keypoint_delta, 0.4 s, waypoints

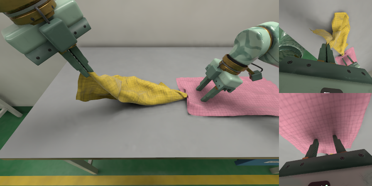R 245 330 296, -28 96 0, -1 0 -100, 46. L -127 164 221, 21 96 16, 66 -26 71, 2. Base. Head 0 48. Camera 489, 0 74 67, 100 0 0

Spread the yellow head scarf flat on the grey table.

R500503500500499499500499499 L498499501502500500503501487 B500500500 E500500
